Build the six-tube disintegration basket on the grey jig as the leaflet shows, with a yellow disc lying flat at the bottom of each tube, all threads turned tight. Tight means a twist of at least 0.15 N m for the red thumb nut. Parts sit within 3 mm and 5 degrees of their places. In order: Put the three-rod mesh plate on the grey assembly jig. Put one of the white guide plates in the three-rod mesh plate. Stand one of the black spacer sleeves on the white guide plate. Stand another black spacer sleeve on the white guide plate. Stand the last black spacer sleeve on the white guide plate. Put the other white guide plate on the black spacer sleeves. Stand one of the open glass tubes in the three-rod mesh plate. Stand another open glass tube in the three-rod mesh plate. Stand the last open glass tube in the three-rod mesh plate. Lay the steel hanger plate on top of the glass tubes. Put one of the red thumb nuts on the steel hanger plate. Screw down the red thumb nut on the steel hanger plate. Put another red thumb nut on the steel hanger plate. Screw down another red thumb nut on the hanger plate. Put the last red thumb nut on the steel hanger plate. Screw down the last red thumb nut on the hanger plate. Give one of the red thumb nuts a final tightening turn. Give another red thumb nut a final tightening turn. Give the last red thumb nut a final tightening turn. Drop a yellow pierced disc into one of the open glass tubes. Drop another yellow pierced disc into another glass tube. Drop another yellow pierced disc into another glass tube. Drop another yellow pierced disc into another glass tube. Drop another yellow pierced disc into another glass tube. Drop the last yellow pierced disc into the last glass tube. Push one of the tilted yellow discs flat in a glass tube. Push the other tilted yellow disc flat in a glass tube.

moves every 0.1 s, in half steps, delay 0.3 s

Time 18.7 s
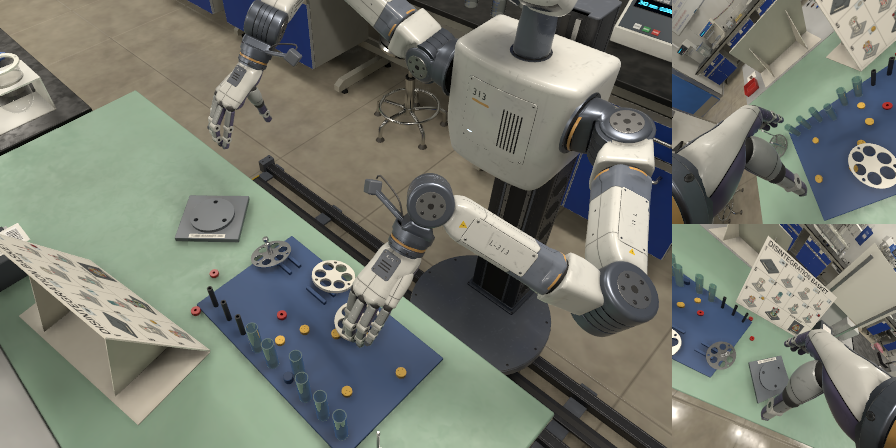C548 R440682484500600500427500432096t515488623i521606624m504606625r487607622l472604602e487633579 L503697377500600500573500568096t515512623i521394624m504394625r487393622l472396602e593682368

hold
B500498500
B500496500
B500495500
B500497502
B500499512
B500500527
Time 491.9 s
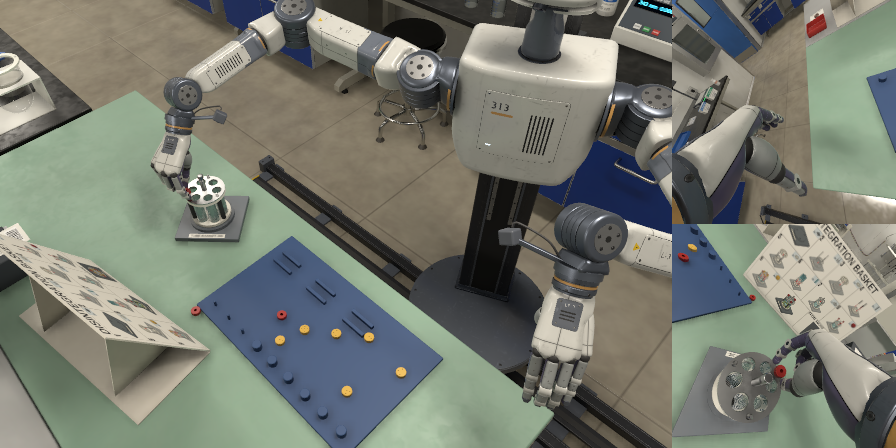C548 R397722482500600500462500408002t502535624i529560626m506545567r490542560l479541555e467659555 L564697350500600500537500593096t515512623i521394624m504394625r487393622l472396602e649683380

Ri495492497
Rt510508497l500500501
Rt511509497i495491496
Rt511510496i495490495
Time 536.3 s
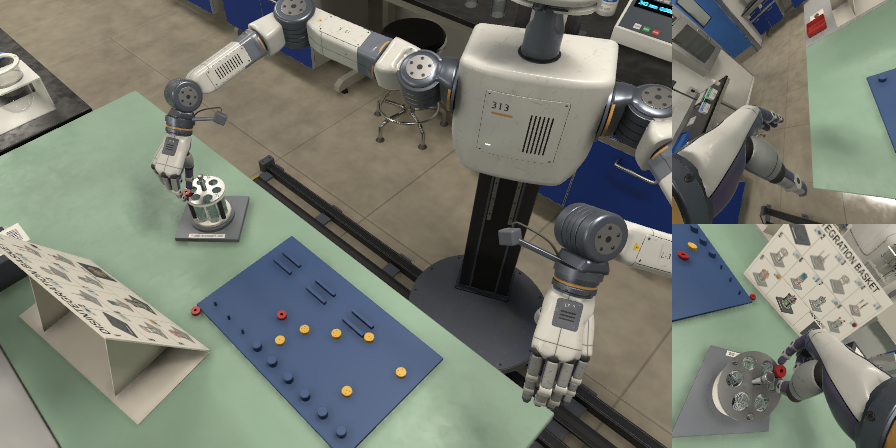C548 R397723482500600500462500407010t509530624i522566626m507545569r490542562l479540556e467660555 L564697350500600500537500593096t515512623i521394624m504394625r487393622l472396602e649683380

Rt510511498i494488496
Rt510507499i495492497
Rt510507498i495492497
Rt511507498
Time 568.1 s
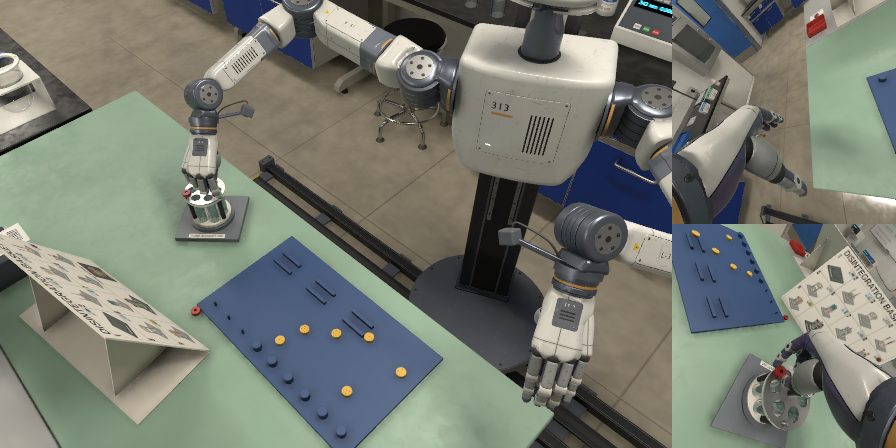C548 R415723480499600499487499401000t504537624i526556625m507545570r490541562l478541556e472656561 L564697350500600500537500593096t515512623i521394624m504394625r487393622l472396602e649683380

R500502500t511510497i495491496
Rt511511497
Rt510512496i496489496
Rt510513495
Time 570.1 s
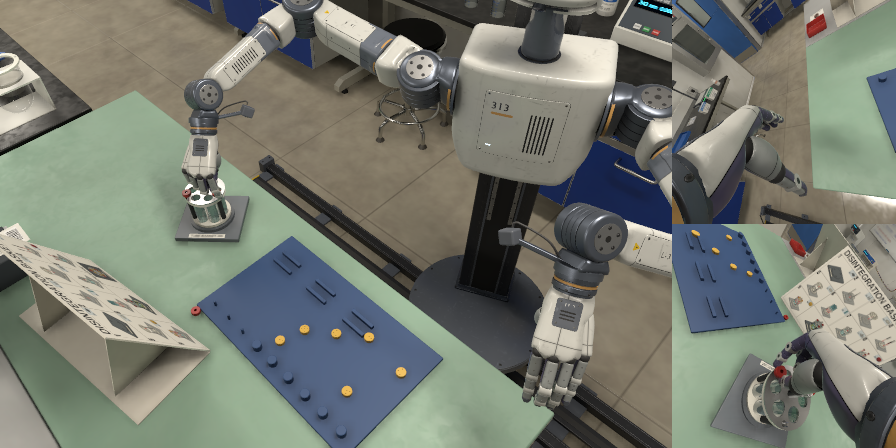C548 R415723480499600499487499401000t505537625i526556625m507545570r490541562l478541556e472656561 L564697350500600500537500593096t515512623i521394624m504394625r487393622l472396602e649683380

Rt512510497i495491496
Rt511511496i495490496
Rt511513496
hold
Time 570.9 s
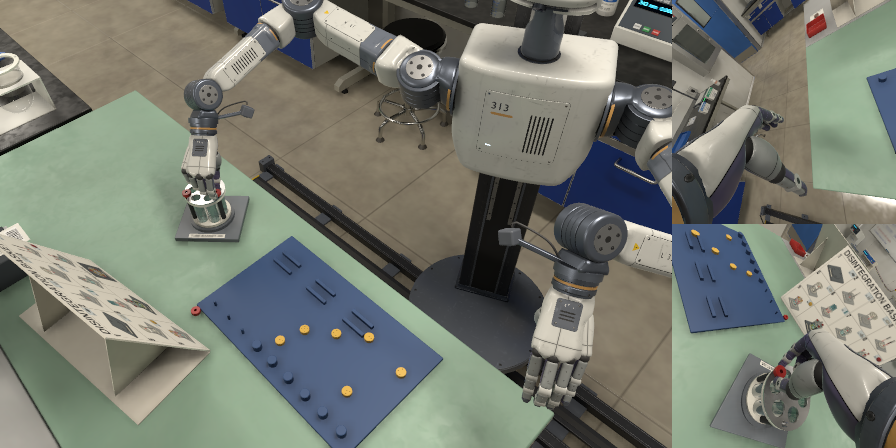C548 R415723480499600499487499401006t514532625i516561626m507545570r490541562l478541556e472656561 L564697350500600500537500593096t515512623i521394624m504394625r487393622l472396602e649683380

Rt492500500i507500500
Rt487504500i511497500
Rt488507500i512494500
Rt494508500i506493500
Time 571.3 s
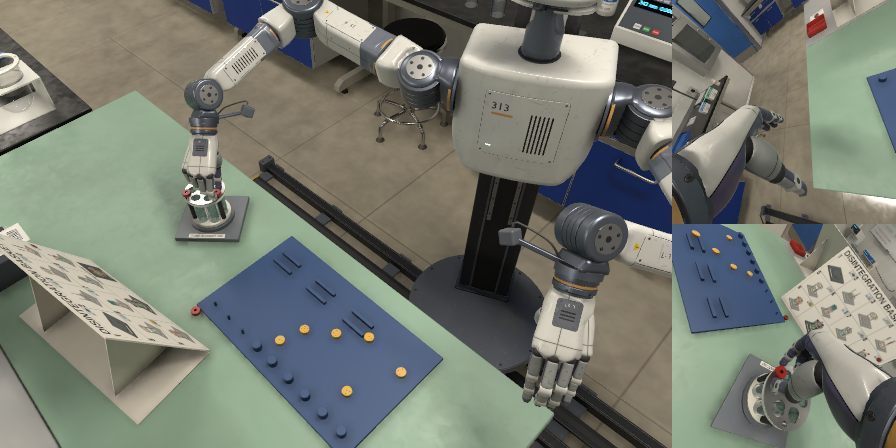C548 R416723480499600499487499401011t514528624i517565625m507545570r490541562l478541556e472656561 L564697350500600500537500593096t515512623i521394624m504394625r487393622l472396602e649683380

Rt503510500i499491499
Rt509512499i494488497
Rt510511498i494488496
Rt511507499i495492497
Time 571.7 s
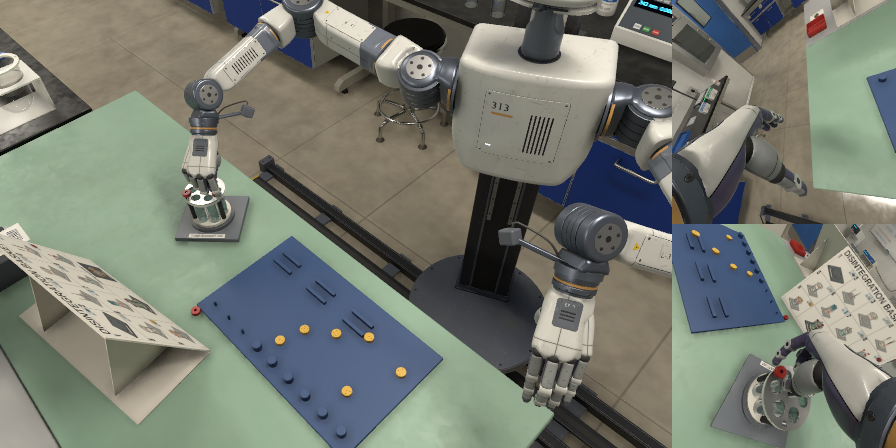C548 R415723480499600499487499401001t502535624i529558625m507545570r490541562l478541556e472656561 L564697350500600500537500593096t515512623i521394624m504394625r487393622l472396602e649683380

Rt511507498
Rt511508498i495492497
Rt511509497i496491496
Rt511510496i496490495
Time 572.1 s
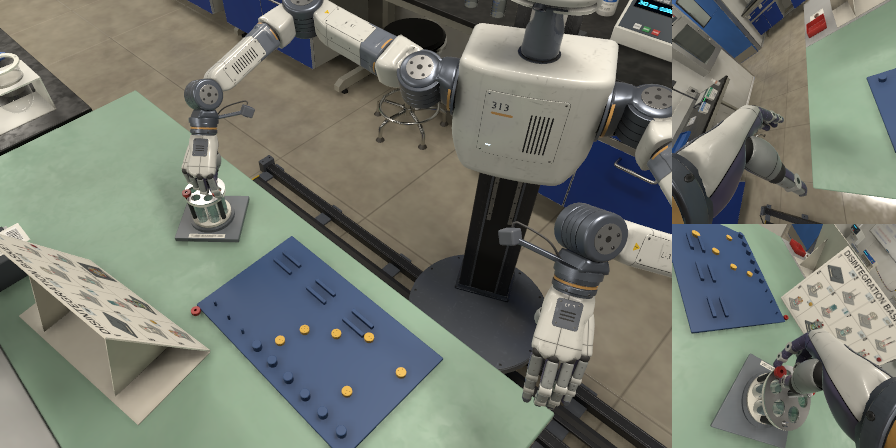C548 R415723480499600499487499401000t505536625i525557626m507545570r490541562l478541556e472656561 L564697350500600500537500593096t515512623i521394624m504394625r487393622l472396602e649683380

Rt510512496i496490496
Rt509513496i496489496
Rt508513496
hold
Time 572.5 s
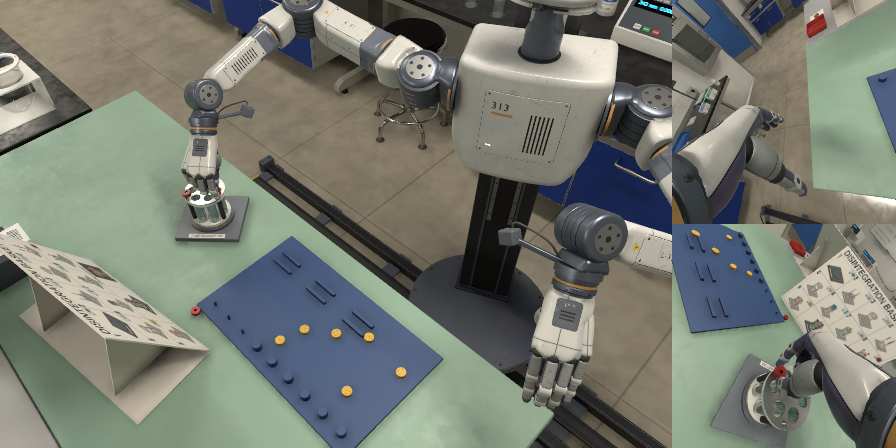C548 R415723480499600499487499401004t510533625i520559625m507545570r490541562l478541556e472656561 L564697350500600500537500593096t515512623i521394624m504394625r487393622l472396602e649683380

Rt502498499i499502500
Rt502495499i500505500
Rt500496500
Rt494498500i505502500
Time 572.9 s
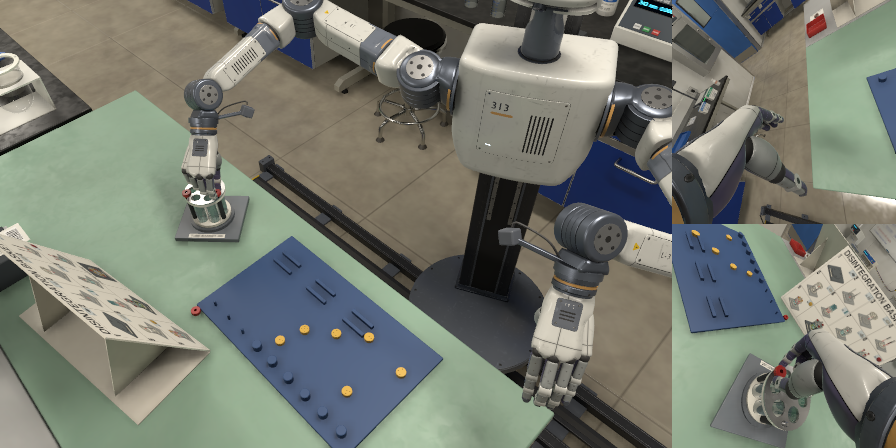C548 R415723480499600499487499401005t515532625i515560626m507545570r490541562l478541556e472656561 L564697350500600500537500593096t515512623i521394624m504394625r487393622l472396602e649683380

Rt488502500i510498500
Rt487506500i512495500
Rt491508500i508494500
Rt499509500i501492499
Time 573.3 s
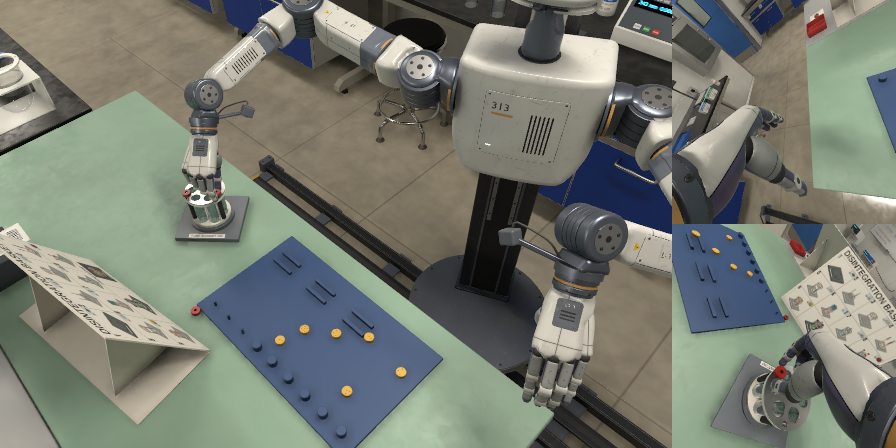C548 R416723480499600499487499401011t510528624i521564626m507545570r490541562l478541556e472656561 L564697350500600500537500593096t515512623i521394624m504394625r487393622l472396602e649683380

Rt507511499i496489497
Rt510512498i494488496
Rt511507499i496492497
Ri496492497
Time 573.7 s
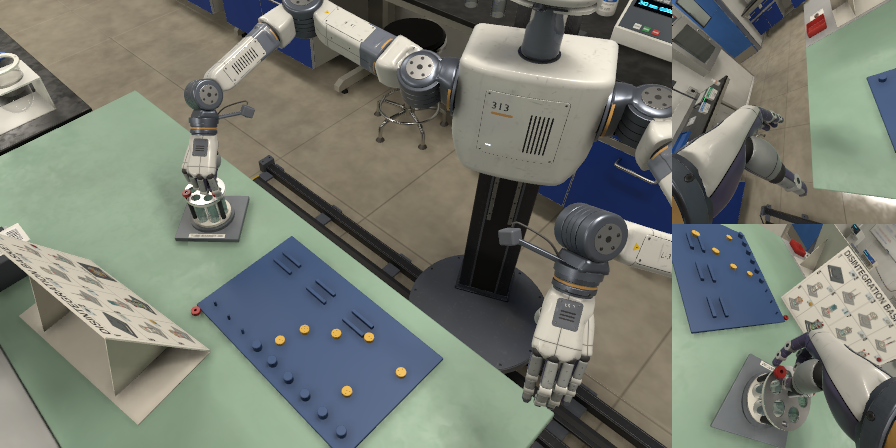C548 R415723480499600499487499401000t502537624i527556625m507545570r490541562l478541556e472656561 L564697350500600500537500593096t515512623i521394624m504394625r487393622l472396602e649683380

Rt511507498i496492497
Rt511508497i495492496
Rt511509497i495491496
Rt511511496i495490496
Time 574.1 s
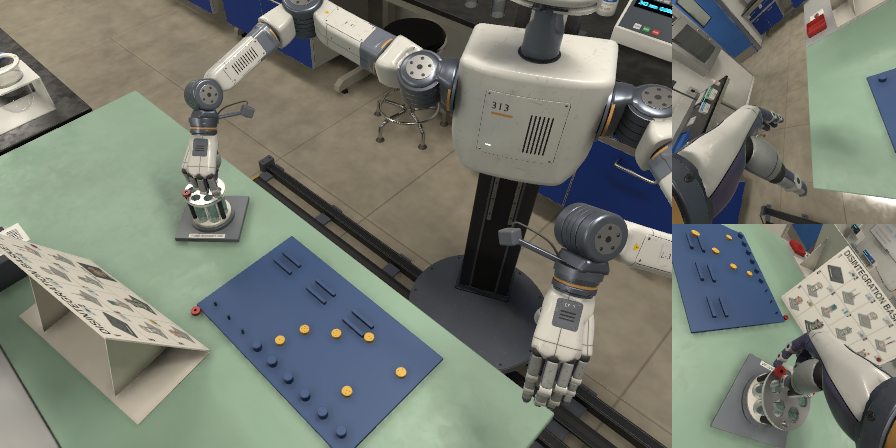C548 R415723480499600499487499401000t505536625i525556625m507545570r490541562l478541556e472656561 L564697350500600500537500593096t515512623i521394624m504394625r487393622l472396602e649683380

Rt511512496
Ri498489496
Rt509514496
Rt504500500i498502500
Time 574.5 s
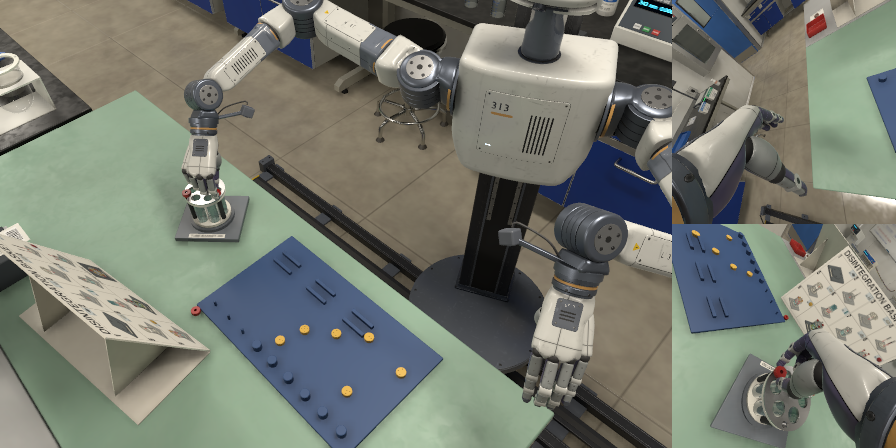C548 R415723480499600499487499401004t510533624i519559626m507545570r490541562l478541556e472656561 L564697350500600500537500593096t515512623i521394624m504394625r487393622l472396602e649683380

Rt503497500i498505500
Rt502496499
Rt497497499i503503499
Rt491500500i509500500
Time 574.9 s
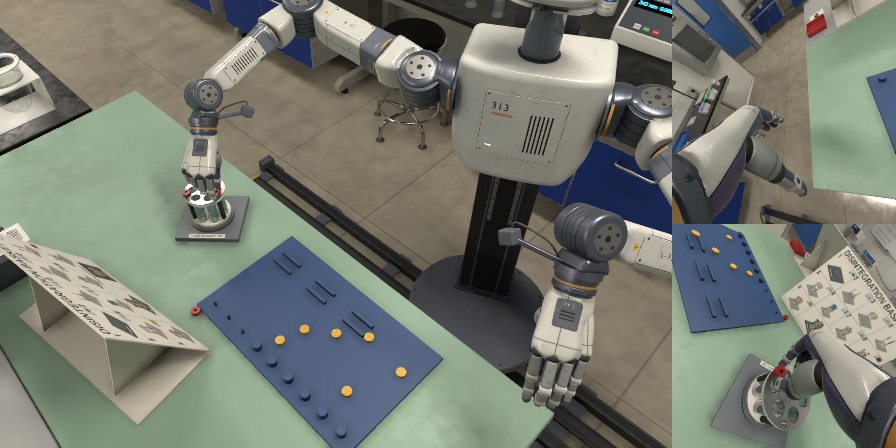C548 R415723480499600499487499401007t515531625i516562626m507545570r490541562l478541556e472656561 L564697350500600500537500593096t515512623i521394624m504394625r487393622l472396602e649683380

Rt487505500i512496500
Rt488507500i510494500
Rt495508499i504492499
Rt504510499i498490498
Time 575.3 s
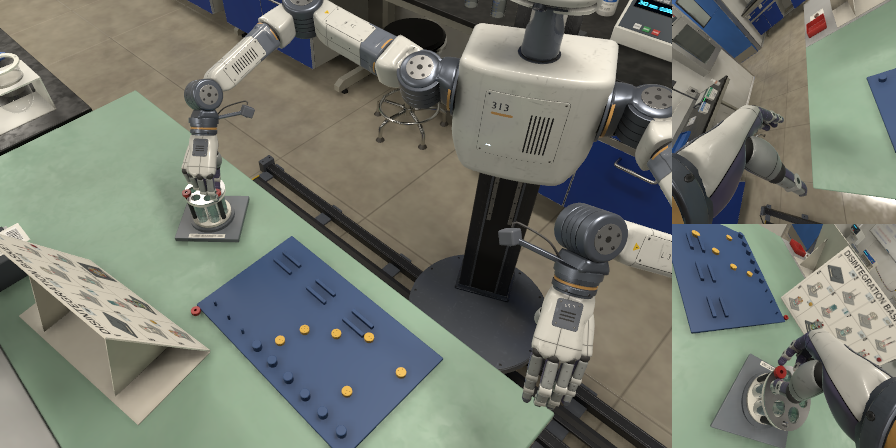C548 R415723480499600499487499401011t510528624i522565625m507545570r490541562l478541556e472656561 L564697350500600500537500593096t515512623i521394624m504394625r487393622l472396602e649683380

Rt509512499i494488497
Rt511508500
Rt511507499
Ri496492497
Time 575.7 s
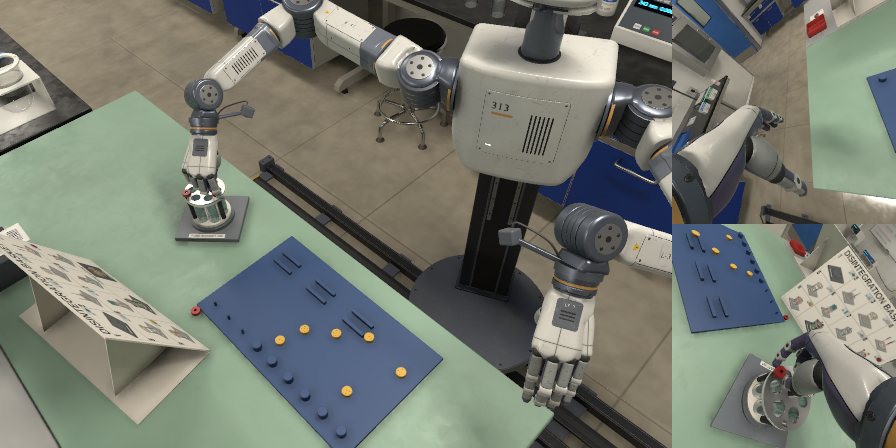C548 R415723480499600499487499401000t503537624i527556625m507545570r490541562l478541556e472656561 L564697350500600500537500593096t515512623i521394624m504394625r487393622l472396602e649683380

R500502500t511508497i495492496
Rt511509497i495491496
Rt511510497i495491496
Rt512511496i496490496
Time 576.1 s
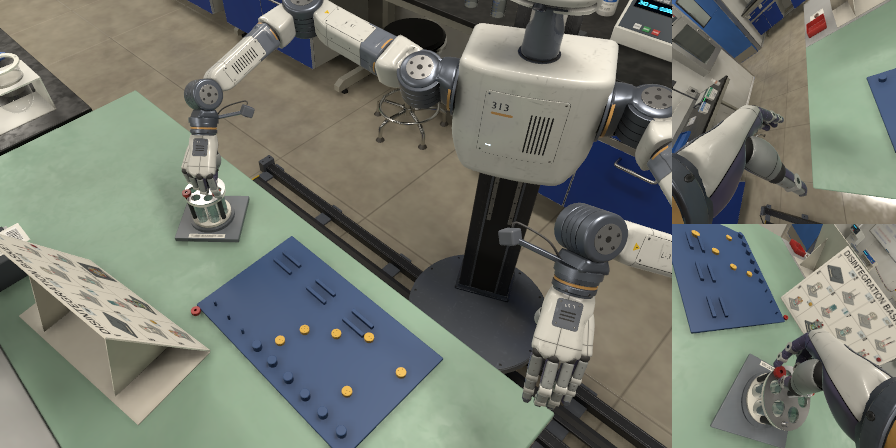C548 R415723480499600499487499401000t505536625i524557626m507545570r490541562l478541556e472656561 L564697350500600500537500593096t515512623i521394624m504394625r487393622l472396602e649683380

Rt511513496i497489496
Rt510514496
Rt505500500i498500500
Rt504498500i499503500
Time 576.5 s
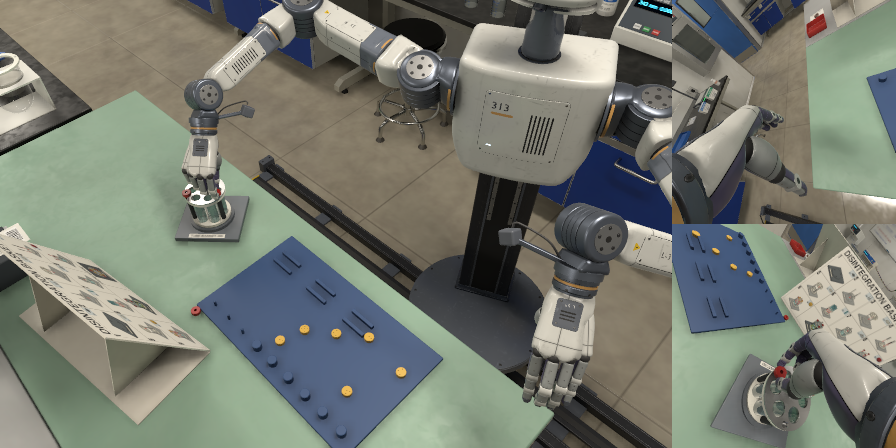C548 R415723480499600499487499401005t510532624i518560626m507545570r490541562l478541556e472656561 L564697350500600500537500593096t515512623i521394624m504394625r487393622l472396602e649683380

Rt502496499i499504499
Rt500497499i501503499
Rt493499500i506501500
Rt488503500i511497500
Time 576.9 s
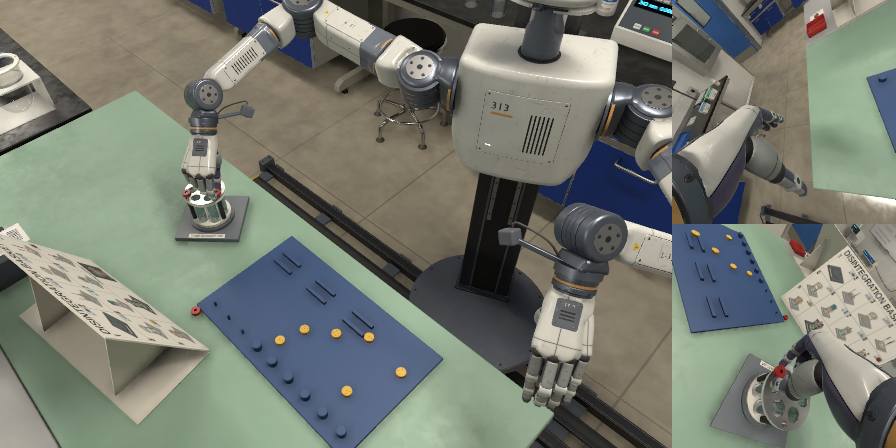C548 R415723480499600499487499401009t515530625i515563626m507545570r490541562l478541556e472656561 L564697350500600500537500593096t515512623i521394624m504394625r487393622l472396602e649683380

Rt487507500i512494500
Rt492508500i507493500
Rt501509500i500492499
Rt508511499i495489497
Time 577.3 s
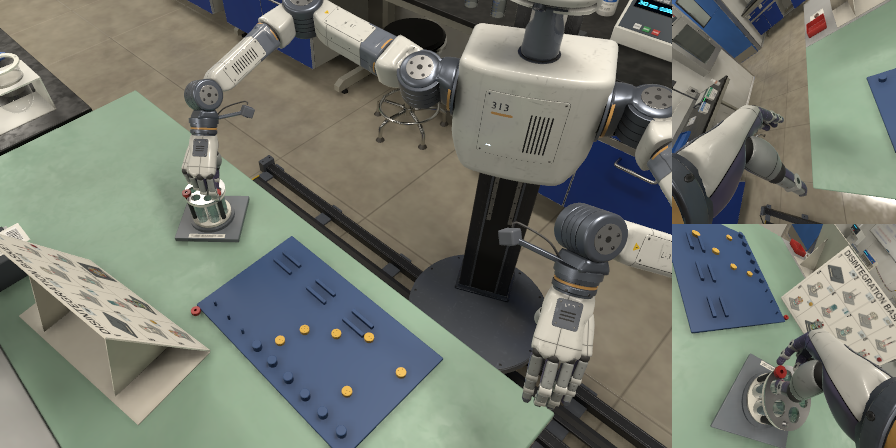C548 R415723480499600499487499401009t507530624i524563625m507545570r490541562l478541556e472656561 L564697350500600500537500593096t515512623i521394624m504394625r487393622l472396602e649683380

Rt510512498i494488496
Rt511507499i495492497
hold
Rt511508498i496492497
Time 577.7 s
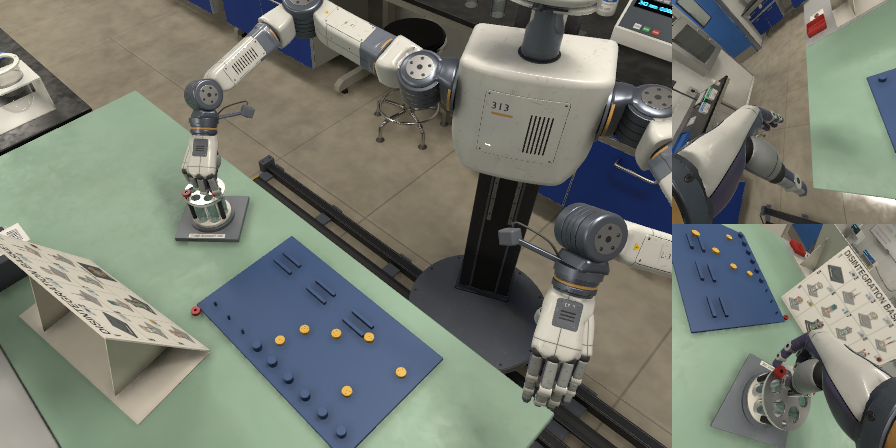C548 R415723480499600499487499401000t503537624i527556625m507545570r490541562l478541556e472656561 L564697350500600500537500593096t515512623i521394624m504394625r487393622l472396602e649683380

Rt511509497i496491496
Rt511510496i495491496
Ri495490496
Rt510512496i496489496
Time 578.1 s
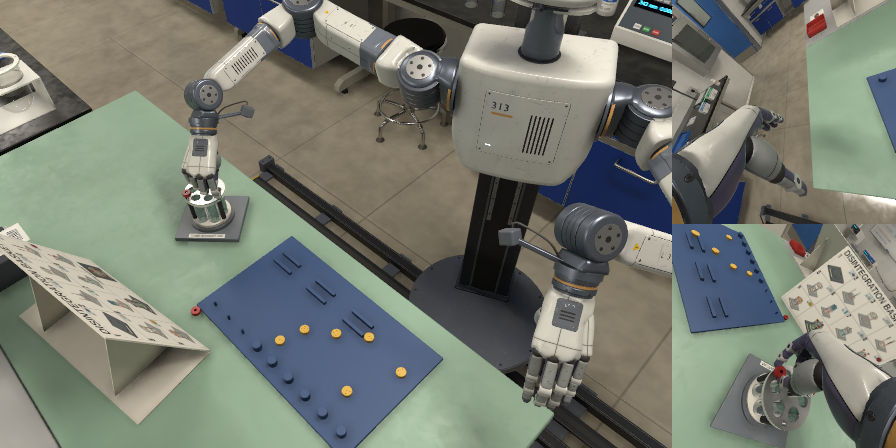C548 R415723480499600499487499401002t507535625i523558626m507545570r490541562l478541556e472656561 L564697350500600500537500593096t515512623i521394624m504394625r487393622l472396602e649683380

hold
hold
Rt502499499i499502500
Rt502496499i499505500
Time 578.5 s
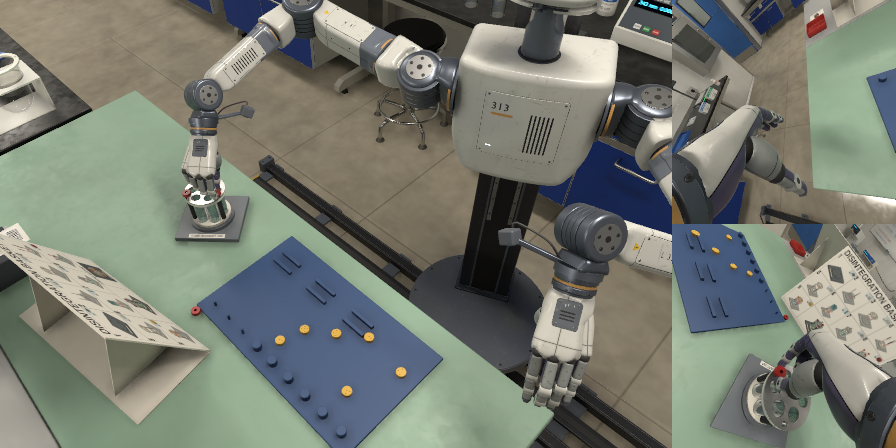C548 R415723480499600499487499401005t513532625i517560626m507545570r490541562l478541556e472656561 L564697350500600500537500593096t515512623i521394624m504394625r487393622l472396602e649683380

Rt501496500
Rt496498500i504503500
Rt489501500i509499500
Rt486505500i512495500
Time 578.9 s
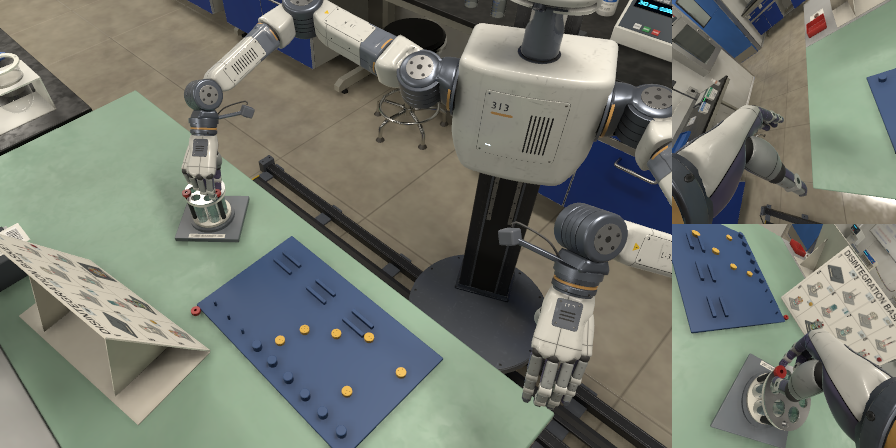C548 R415723480499600499487499401009t516530624i515563626m507545570r490541562l478541556e472656561 L564697350500600500537500593096t515512623i521394624m504394625r487393622l472396602e649683380

Rt490507500i509493500
Rt498508500i503492499
Rt506511499i497490498
Rt510512498i494488496
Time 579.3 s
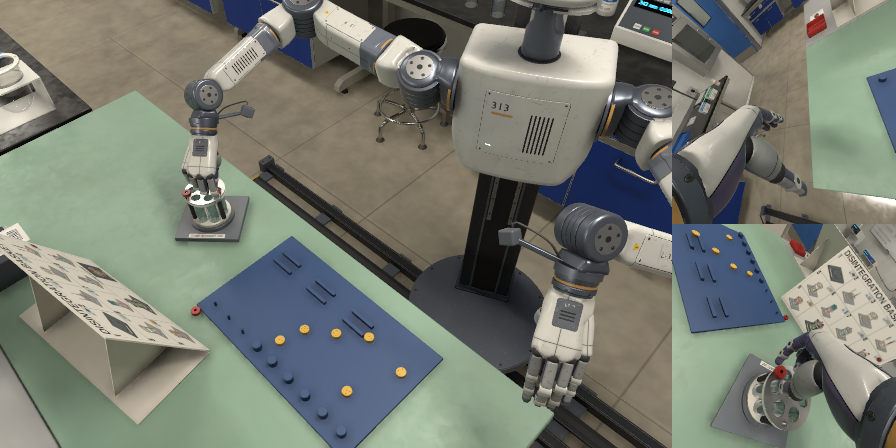C548 R415723480499600499487499401007t504531624i526562626m507545570r490541562l478541556e472656561 L564697350500600500537500593096t515512623i521394624m504394625r487393622l472396602e649683380

Rt511508499i495492497
hold
Rt510507498i495492496
Rt510508497
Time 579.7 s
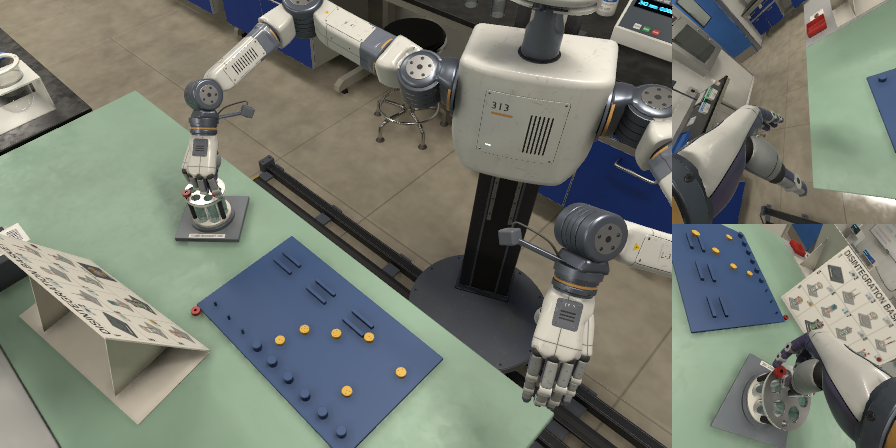C548 R415723480499600499487499401000t504537624i526556625m507545570r490541562l478541556e472656561 L564697350500600500537500593096t515512623i521394624m504394625r487393622l472396602e649683380

Rt511509497i495491496
Rt511511496i496490496
Rt511512496i496490496
hold
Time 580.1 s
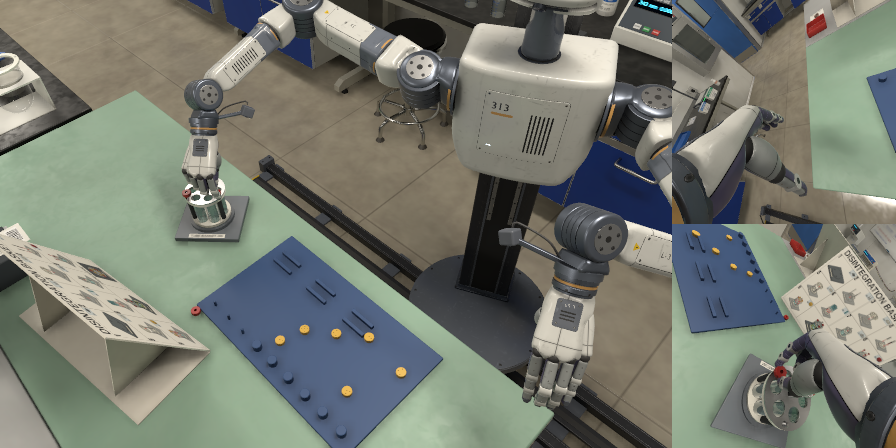C548 R415723480499600499487499401002t507534624i523558625m507545570r490541562l478541556e472656561 L564697350500600500537500593096t515512623i521394624m504394625r487393622l472396602e649683380

Rt508514496i499488496
R500500500t503500499i498501500
Rt503497499i499504500
Rt502496500i499505500
